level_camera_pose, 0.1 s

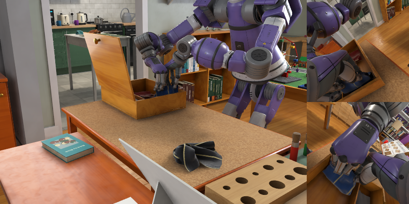R 27 347 1318, 0 100 0, 57 0 -82, 0, tips 15 37 125, 21 52 126, 4 52 126, -12 47 122. L 89 347 1360, 0 100 0, 57 0 -82, 0, tips 14 -36 125, 20 -51 126, 3 -50 126, -12 -47 122. Base. Camera 1239, 0 30 95, 100 1 0
R507587579500600500557500418000t500500500i500500500m500500500r500500500 L522587590500600500557500418000t500500500i500500500m500500500r500500500 B500500500

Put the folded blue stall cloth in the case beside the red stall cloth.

R506588581t504531486i499481491m500490495 L521589592500600500557500418000t504468486i499518491m502510495r499501499
